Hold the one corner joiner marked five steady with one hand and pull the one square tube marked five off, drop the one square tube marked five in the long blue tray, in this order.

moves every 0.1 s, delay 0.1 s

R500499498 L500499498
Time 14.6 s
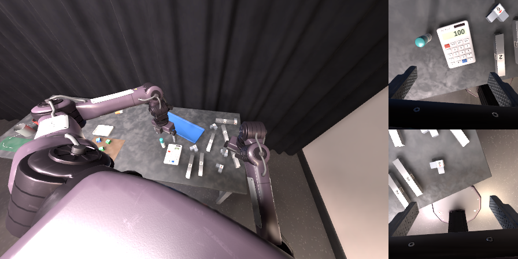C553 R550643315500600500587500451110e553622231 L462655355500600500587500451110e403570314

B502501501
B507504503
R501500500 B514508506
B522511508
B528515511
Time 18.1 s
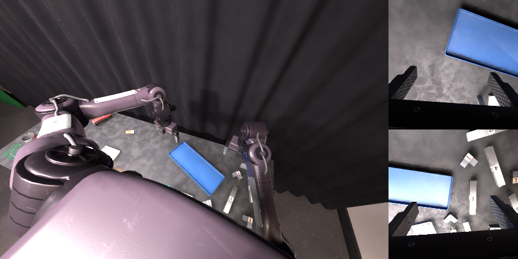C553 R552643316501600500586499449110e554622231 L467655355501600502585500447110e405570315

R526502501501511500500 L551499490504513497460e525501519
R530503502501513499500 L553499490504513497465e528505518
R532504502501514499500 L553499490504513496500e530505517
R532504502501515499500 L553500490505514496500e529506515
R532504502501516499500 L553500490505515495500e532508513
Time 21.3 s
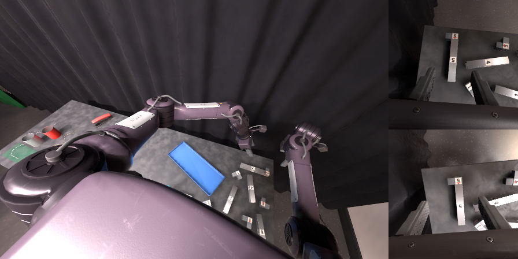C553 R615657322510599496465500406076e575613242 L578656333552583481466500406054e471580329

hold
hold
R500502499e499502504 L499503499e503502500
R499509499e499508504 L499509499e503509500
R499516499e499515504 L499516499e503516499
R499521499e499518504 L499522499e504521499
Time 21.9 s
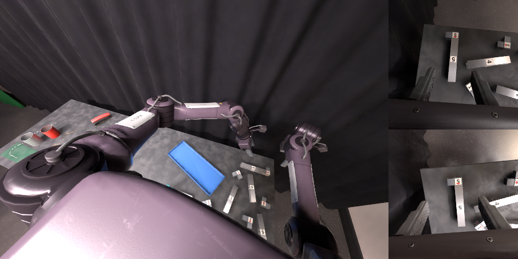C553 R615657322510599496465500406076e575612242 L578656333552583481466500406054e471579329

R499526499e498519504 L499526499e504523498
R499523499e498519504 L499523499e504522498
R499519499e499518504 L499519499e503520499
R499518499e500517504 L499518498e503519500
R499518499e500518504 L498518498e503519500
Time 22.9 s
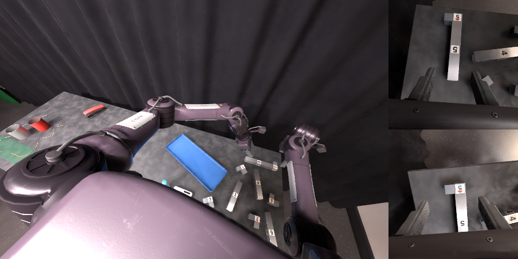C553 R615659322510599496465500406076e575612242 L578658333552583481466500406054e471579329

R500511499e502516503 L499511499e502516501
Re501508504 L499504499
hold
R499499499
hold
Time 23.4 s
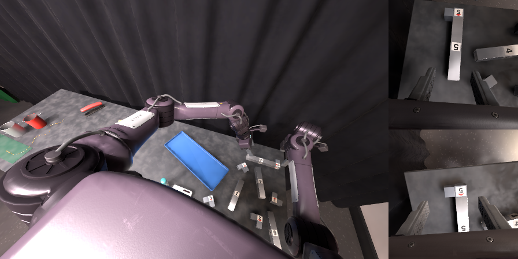C553 R615656322510599496465500406076e575613242 L578655333552583481466500406054e471579329

hold
R500505498 L501506498
R500513497 L504513496
R501524496 L507524494
R502531496501500500500 L510531493500501499500
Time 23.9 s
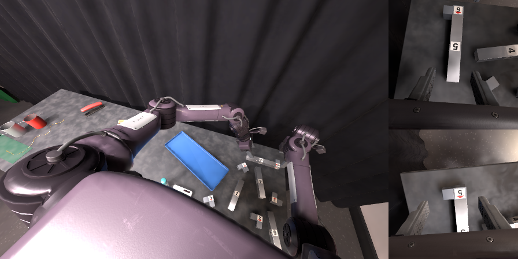C553 R616661322510599496465500406076e575613242 L580660332552583481466500406054e473581328

R501529497 L509530494
R500523498500500500460 L506522496501500500460
R499516499500500500460 L504516497501499500460
R499511499500500500460 L503512498500500500460
R500506498 L500506498500500500500
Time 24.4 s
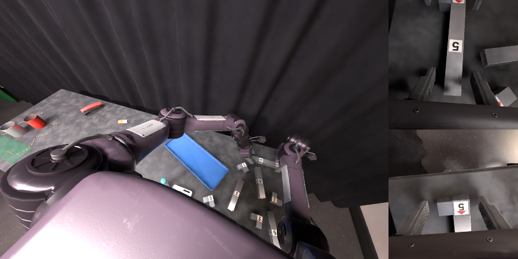C553 R616675321509600496465500406069e571614243 L584674330552583481465500406054e481586322

R500501499501500500460 L499501498500500500460
R499499499501500499460 L498499500500500500467
R499499499500500499490
R499499499500500500490 L499499499
R499499499500500500490
hold
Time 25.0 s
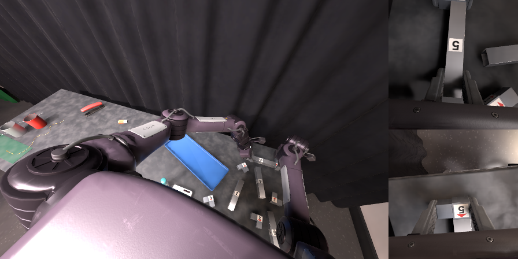C553 R617676321510599497465500406047e571614243 L584675330552583480465500406025e482587321

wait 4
L497499500
R500499499 L495499500
R501499498 L492499502
R503499498 L488499503
L484500505
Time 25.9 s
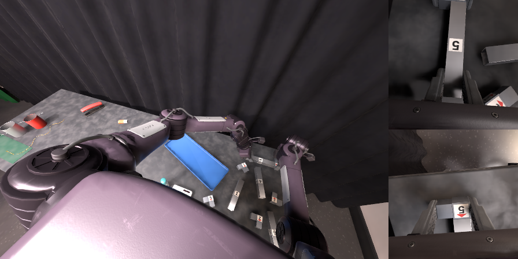C553 R616676321509600497466500406047e570614243 L583674330553583480465500406025e481587322

R507499497 L481501506
R509499496 L479501507
R510499496 L478501507
R510499496 L478502507
R505499497 L484500504
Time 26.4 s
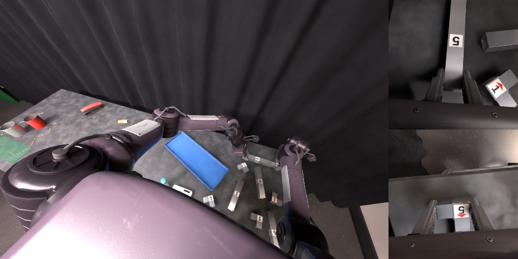C553 R618676321509600497465500406047e571614243 L577675333553583480465500406025e475588324

L491499502
L495499501
hold
hold
R500499499500500500529 L499493499
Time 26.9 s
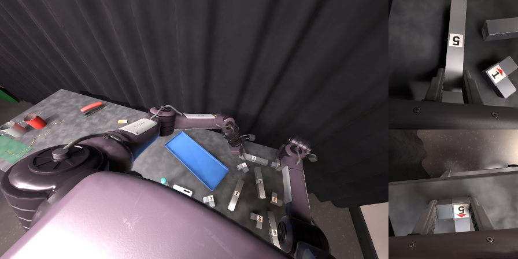C553 R618676320510599497465500406047e571614243 L573675334552583480465500406025e471587325

L497485499
L492474498500502499500e489488509
L485467497500504499500e482484512
L471471496500506500500
R499497499 L459480494500508500500
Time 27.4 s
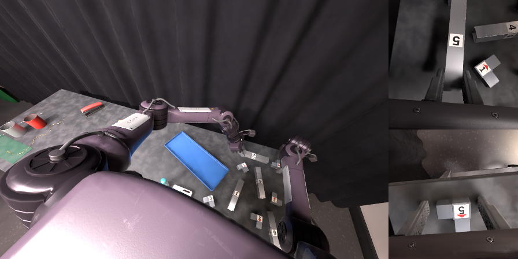C553 R618676320510599497465500406076e571614243 L568663333552583479461501408025e465583329

R498491499 L453488493499508500500
R498482499 L452492493499508500500
R500468498 L451495492500508500500
R502456497 L451497493500507500500
R510454493 L451499493499507500500
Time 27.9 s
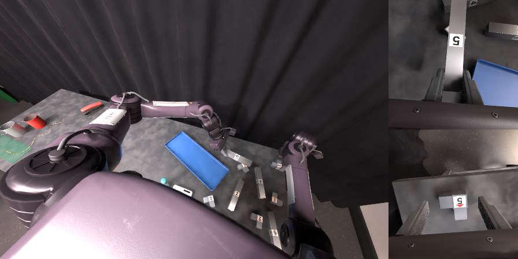C553 R618665320510599497466500406076e573614241 L543658330548583472448501414025e442578331

R517459489 L452499493499507500500
R518472489 L452500493500508500500
R515485491 L453502493500508500500e472487493
R508494495 L455506493500508500500
L460508494500508500500
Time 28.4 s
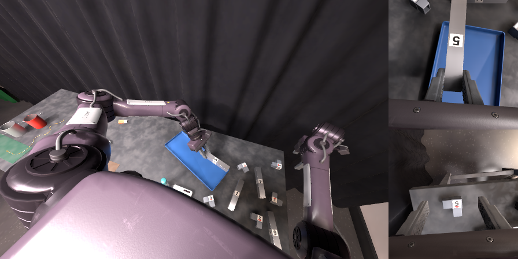C553 R626649316510599497465500406076e580612240 L516659327544583465437500423025e422572327

L475511496500506500500
L489511498500503500500
L497507498
hold
hold
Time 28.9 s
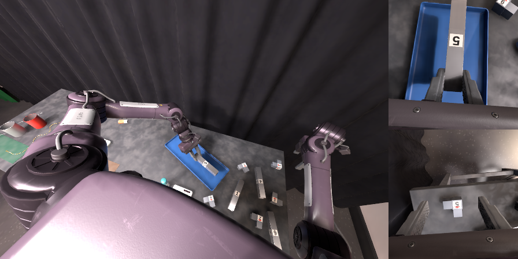C553 R626649316510599497465500406076e581612239 L506664326541583461431500428025e417571325

hold
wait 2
L501499499
R501500498 L502499499
hold
hold
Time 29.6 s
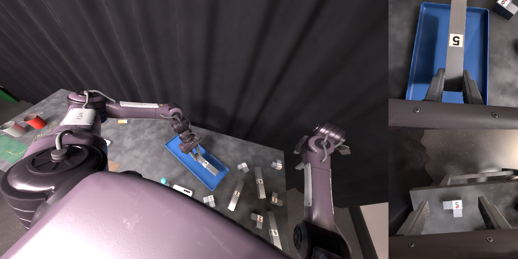C553 R627650316510599497465500406076e581612239 L507663326541583462431500428025e417571325

L500499499
hold
L500502499
L500507500500501500500
L500513500
L500517499
L500517499500500500525
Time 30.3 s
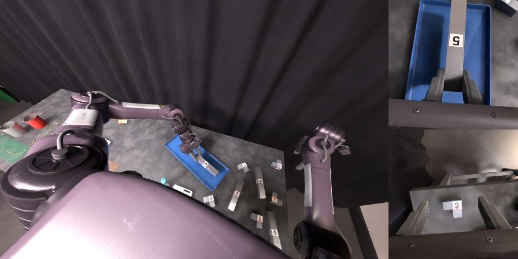C553 R627650316510599497465500406076e581612239 L507667326540583461430500428025e419573325

L499513499
L500507499
L500502498
hold
hold
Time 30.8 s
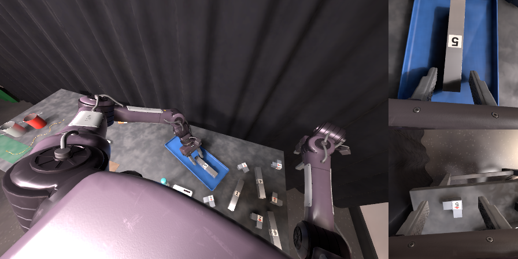C553 R627650316510599497465500406076e581612239 L507673326540583461430500428050e421575325

hold
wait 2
L499493500
L497485502
L494473505
L492463507
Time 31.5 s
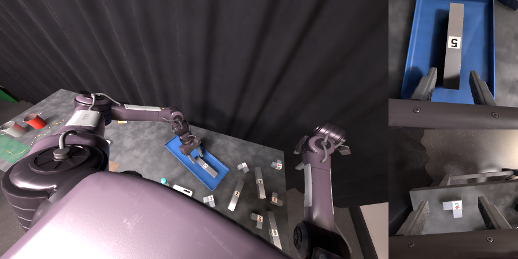C553 R627650316510599497465500406076e581612239 L506669327540583461430500428050e420574325

L491458508
L491459507
L494469505
L497481503
L499492500
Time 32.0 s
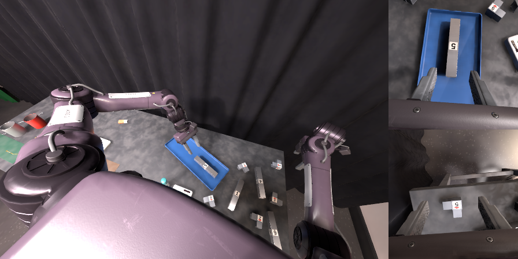C553 R627650316510599497465500406076e581612240 L502649331541583461430500428050e412566323

L500497499
L500499499
hold
hold
hold
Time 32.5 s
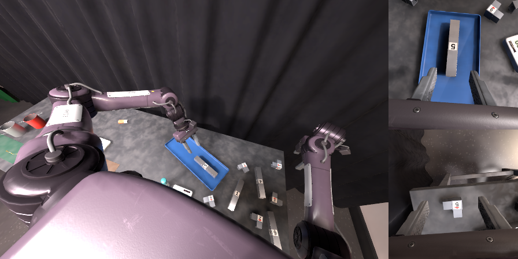C553 R627650316510599497465500406076e581612239 L501648331540583461430500428050e412565323

hold
hold
hold
hold
hold
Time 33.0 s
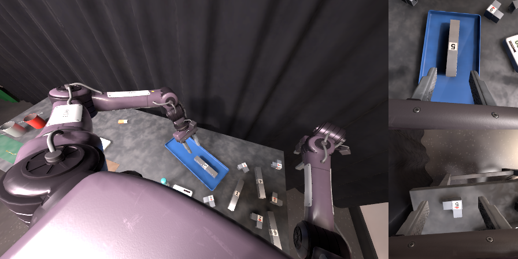C553 R627650316510599497465500406076e581612239 L501648332540583461430500428050e412565323

done
